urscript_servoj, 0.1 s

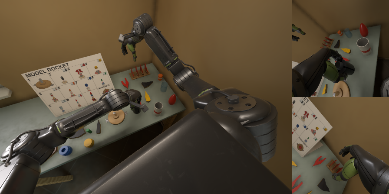R joints 49 31 -20 89 39 -89 8, 601 -276 274, 1 -1 -100, 98 18 1, 72, tips 15 4 124, 24 90 125, 6 91 125, -10 40 66, -21 39 60. L joints 59 4 -85 102 35 -70 42, 363 -163 146, 0 1 -100, -58 82 0, 43, tips 15 -14 124, 24 -73 126, 7 -72 125, -10 -40 58, -21 -40 52. Torso joints 478. Base. Camera 83 -42 673, 46 -31 -83, -56 -83 0
servoj([0.8599, 0.5465, -0.3496, 1.5528, 0.6775, -1.5504, 0.1394]) # right
rq_move(64) # right
set_thumb([0.015, 0.004, 0.124]) # right
set_index([0.024, 0.090, 0.125]) # right
set_middle([0.006, 0.091, 0.125]) # right
set_ring([-0.010, 0.040, 0.066]) # right
set_little([-0.021, 0.039, 0.060]) # right
servoj([1.0228, 0.0767, -1.4825, 1.7755, 0.6176, -1.2172, 0.7258]) # left
rq_move(141) # left
set_thumb([0.015, -0.014, 0.124]) # left
set_index([0.024, -0.073, 0.126]) # left
set_middle([0.007, -0.072, 0.125]) # left
set_ring([-0.010, -0.040, 0.058]) # left
set_little([-0.021, -0.040, 0.052]) # left
set_torso([0.478])
set_base([0.000, 0.000, 0.0000])

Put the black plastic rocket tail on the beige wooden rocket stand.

servoj([0.8587, 0.5481, -0.3485, 1.5542, 0.6784, -1.5506, 0.1389]) # right
set_thumb([0.015, 0.003, 0.124]) # right
set_index([0.024, 0.091, 0.125]) # right
servoj([1.0577, 0.2076, -1.4418, 1.8248, 0.7294, -1.1661, 0.6057]) # left
rq_move(179) # left
set_thumb([0.017, -0.037, 0.120]) # left
set_index([0.023, -0.062, 0.123]) # left
set_middle([0.006, -0.061, 0.122]) # left
set_ring([-0.010, -0.041, 0.057]) # left
set_base([0.000, 0.000, -0.0007])
